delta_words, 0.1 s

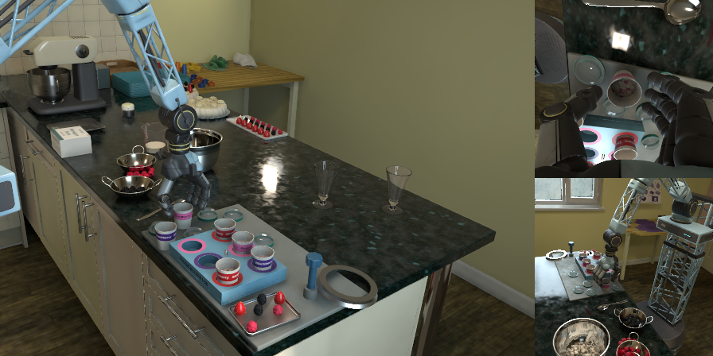R -215 699 1344, 3 100 2, 69 -4 73, 72, tips 0 -49 176, 30 46 178, 0 47 178, -30 46 178. Camera 782, 2 41 91, 100 -5 0

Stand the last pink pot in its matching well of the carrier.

R down 6 tipaway 0 open 1t500499500i500500500m500500500r500500500
